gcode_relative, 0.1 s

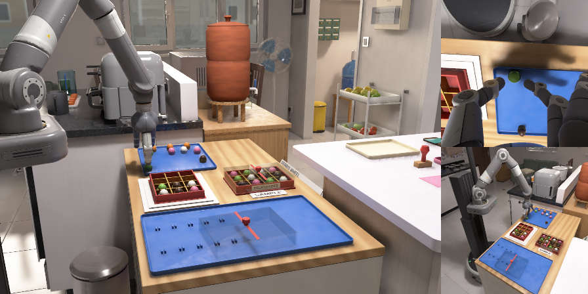R 480 202 61, 0 -1 -100, 26 97 -1, 38, tips 0 -32 176, 30 125 157, 0 30 178, -30 125 157. Base. Camera -8 -1214 535, 47 83 -29, 87 -50 -1

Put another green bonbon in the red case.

G91 G1 X0.0 Y0.0 Z0.0 A0.0 B0.0 C0.0 S38.2
